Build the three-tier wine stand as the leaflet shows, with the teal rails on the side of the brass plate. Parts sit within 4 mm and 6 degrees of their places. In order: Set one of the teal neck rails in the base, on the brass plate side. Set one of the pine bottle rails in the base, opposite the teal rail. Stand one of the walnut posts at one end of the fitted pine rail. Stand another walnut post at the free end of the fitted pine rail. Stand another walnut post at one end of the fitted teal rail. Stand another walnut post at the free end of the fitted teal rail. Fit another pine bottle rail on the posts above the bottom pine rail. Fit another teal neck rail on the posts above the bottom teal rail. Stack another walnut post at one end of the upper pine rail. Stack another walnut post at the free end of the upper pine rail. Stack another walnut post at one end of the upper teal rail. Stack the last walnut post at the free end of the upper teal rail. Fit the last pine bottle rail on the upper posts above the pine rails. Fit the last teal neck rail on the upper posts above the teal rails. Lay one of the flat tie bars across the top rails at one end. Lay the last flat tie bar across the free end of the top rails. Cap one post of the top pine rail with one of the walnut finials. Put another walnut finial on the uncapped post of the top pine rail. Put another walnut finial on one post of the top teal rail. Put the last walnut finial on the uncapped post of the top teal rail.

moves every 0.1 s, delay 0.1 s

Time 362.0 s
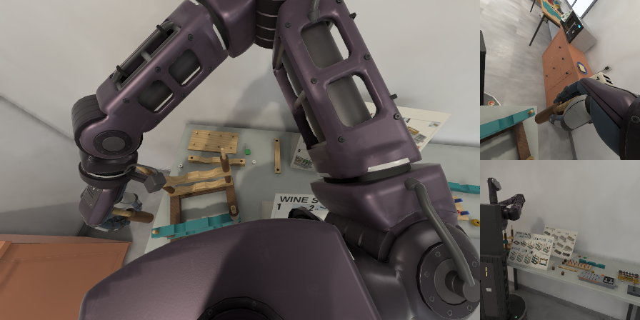C563 R449586259501600501434501425017t513525604i520555605m505554605r492536547l482535543e514521314

R498516491e491526504
R500511497500499500500e497520504
R500506499
hold
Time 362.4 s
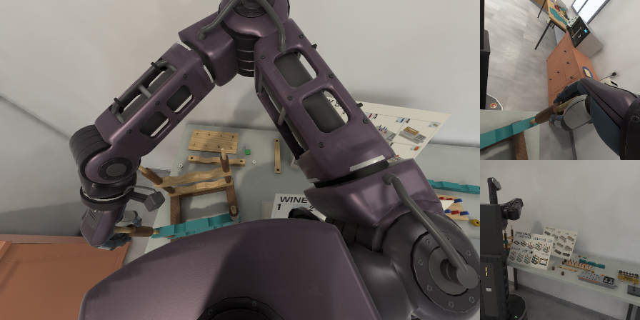C563 R448592254501600500438501421017t513525604i520555605m505554605r492536547l482535543e509532315

hold
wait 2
Rt502517494i498490497m500491497
hold
hold
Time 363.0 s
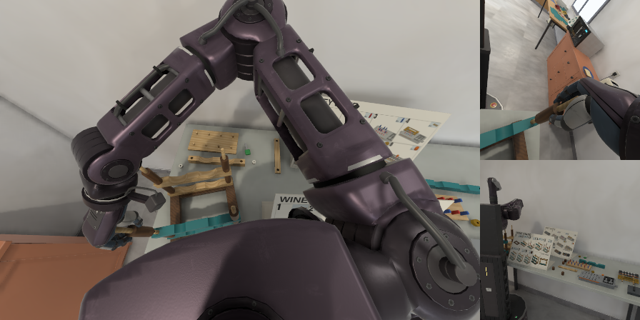C563 R448593254501600501438501421017t513525604i520555605m505554605r492536547l482535543e509533315

hold
hold
R500500500
hold
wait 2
